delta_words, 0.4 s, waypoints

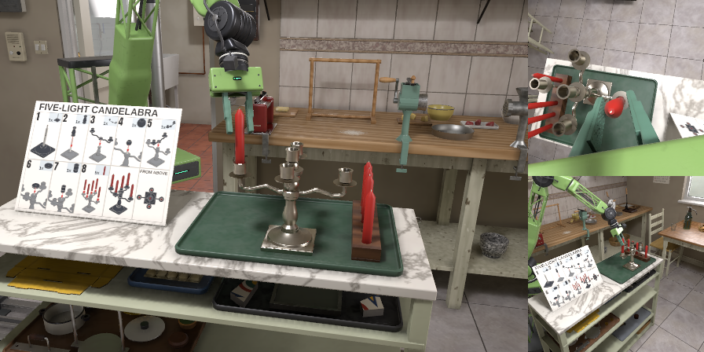R -48 253 966, 11 88 -46, -97 0 -22, 34. Base. Camera 511, 0 34 94, 100 -1 0

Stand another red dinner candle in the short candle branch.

R up 15 B500500500
